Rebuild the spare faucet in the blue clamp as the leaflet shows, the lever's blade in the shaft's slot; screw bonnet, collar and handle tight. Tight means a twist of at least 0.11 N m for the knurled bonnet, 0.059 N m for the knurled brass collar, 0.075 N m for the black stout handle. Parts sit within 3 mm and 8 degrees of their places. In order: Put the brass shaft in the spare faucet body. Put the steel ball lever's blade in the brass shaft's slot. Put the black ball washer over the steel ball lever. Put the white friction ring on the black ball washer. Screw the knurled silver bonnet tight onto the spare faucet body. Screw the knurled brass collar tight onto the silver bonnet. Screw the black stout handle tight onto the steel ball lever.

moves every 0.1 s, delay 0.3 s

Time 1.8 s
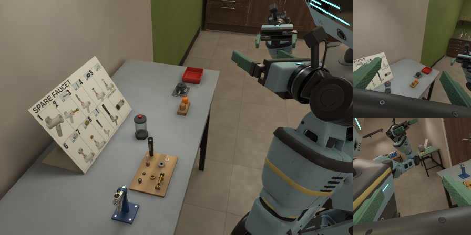C538 R585593480472507404405514529110e634658543 L542560391462508592592514537110e541627320

hold
B500501501
B502504503
B504508506
B505513509
B507517513
B508520516
B509523518
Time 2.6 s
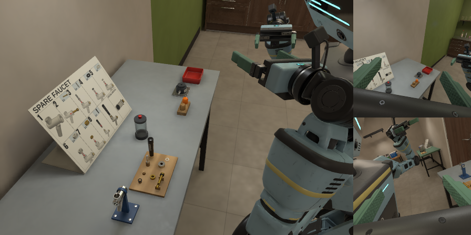C538 R583593478473507404405514528110e632658541 L541560389461508592592514537110e541627318

B511527520
B512530522
B513532525
B514535527
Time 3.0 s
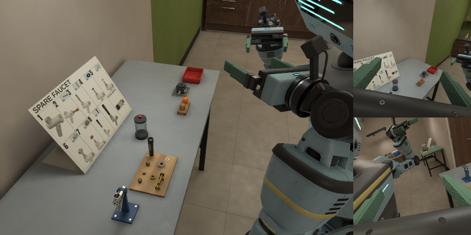C538 R573593470477507403404514524110e619658535 L535560378457508590590514542110e539627308

B514537528
B515538528
B515538529
B515539530
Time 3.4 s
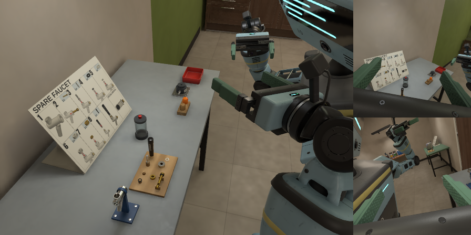C538 R558593455484507401402514517110e599658524 L527560361451508587587514548110e535627291

B515539530
B515538529
B515538528
B515537527
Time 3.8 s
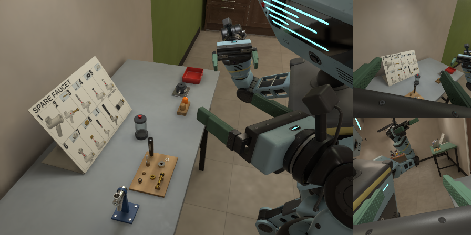C538 R541593436493507400401514508110e577658508 L519560340443508582582514555110e534627271

B514534526
B513532525
B512529523
B510527520
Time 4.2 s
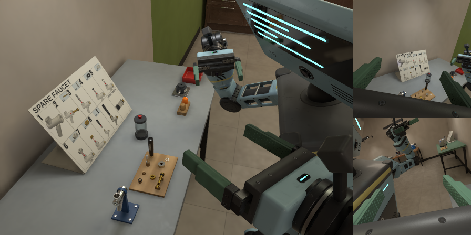C538 R527593416501507400401514500110e556658491 L512560318436508577577514562110e533627250

B509523518
B508520515
B507516512
B505512509
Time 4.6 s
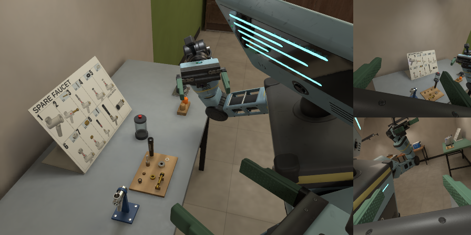C538 R517593399508507401401514493110e540658475 L509560300431508572573514567110e534627234

B503508506
hold
hold
hold
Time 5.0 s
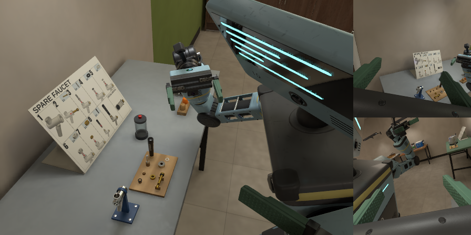C538 R511593389512507401402514489110e532658467 L507560290429508570570514570110e535627226

hold
hold
hold
hold
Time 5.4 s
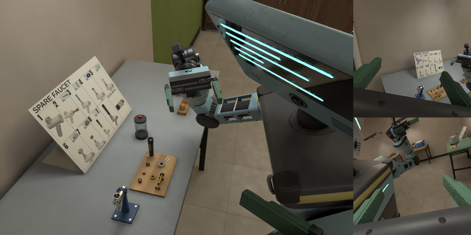C538 R511593388512507401402514489110e531658466 L508560289428508569570514570110e535627224

hold
R498506502502500500460
R496515503504501500460
R494528506507502501460
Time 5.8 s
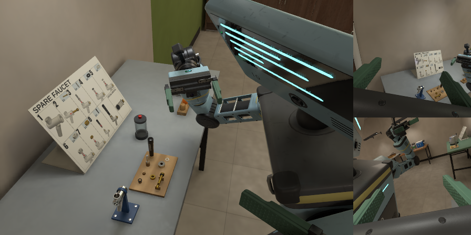C538 R511593388512507401402514489110e531658466 L508560289428508569570514570110e535627224

R492539510511503501460
R489546512513504501460
R488550512514504501465
R487552512515504501500
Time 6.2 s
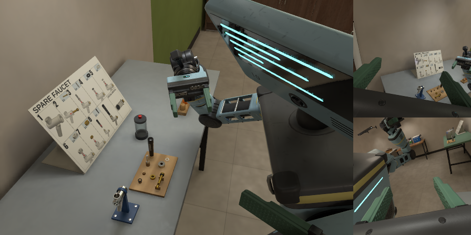C538 R509602390510515402401514492070e534659468 L507560289428508569570514570110e535627224

R487552513515504501500
R488553513515504501500e517505508
R488552513515504501500
R487552513515504502500
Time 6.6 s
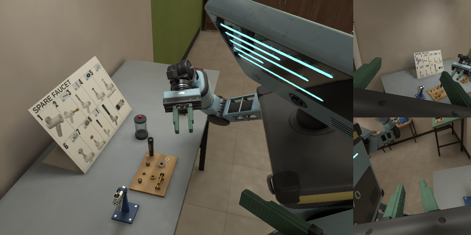C538 R504624395504535406401514501028e543662474 L507560289428508569570514570110e535627224

R487552513515504502500
R488552513515505501500
R488552513515505501500
R487551513515505501500
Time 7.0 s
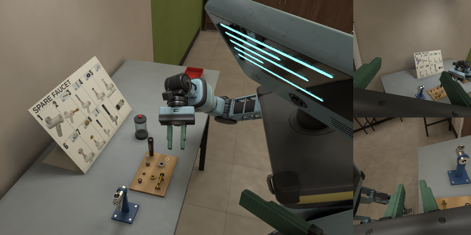C538 R498646401498554416401510509028e551664477 L507560289428508569570514570110e535627224

R487549514515504502500
R487541514514504502500e503503499
R487532513512504501500e500503498
R490521510509503501500
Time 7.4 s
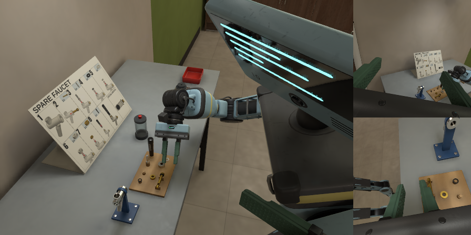C538 R493668406492571430402506518028e556665479 L508560289428508569570514570110e535627224

R493512507506502501500
hold
R499501501
hold
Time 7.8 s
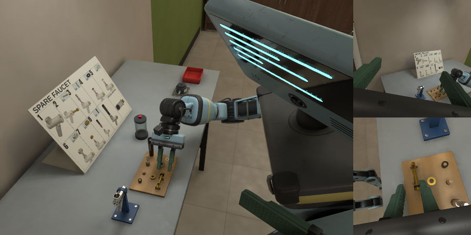C538 R488681411487581443403501523028e556666479 L507560289428508569570514570110e536627224

hold
R499503502501500500500
R499507503
R499513503
R499516502
R499514501
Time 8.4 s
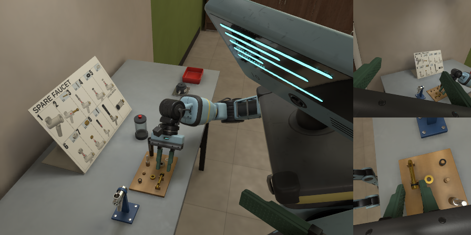C538 R487682412487582444403500523028e556666479 L507560289428508569570514570110e536627224

R500509501
R500504500
hold
hold
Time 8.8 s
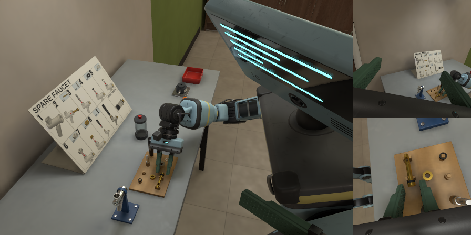C538 R487688413487582444403500523028e558667479 L507560289428508569570514570110e536627224

R500500500500500500492
hold
hold
R500500500500500500492
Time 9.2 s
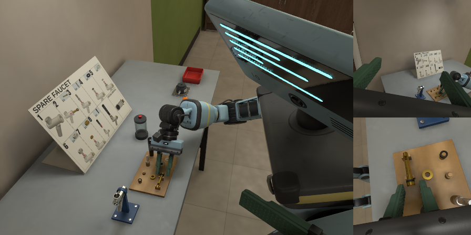C538 R487689413487582444403500523028e559667479 L507560289428508569570514570110e536627224

hold
R500500500500500500494
hold
R500500500500500500494
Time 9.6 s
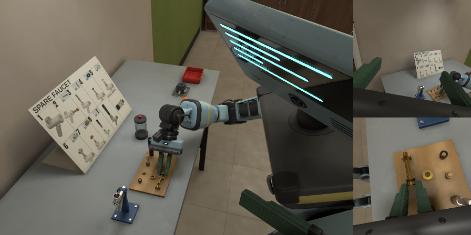C538 R487689413487582444403500523014e559667479 L507560289428508569570514570110e536627224

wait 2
R500496500
R500492500
R500486500
R499481500
R496476497
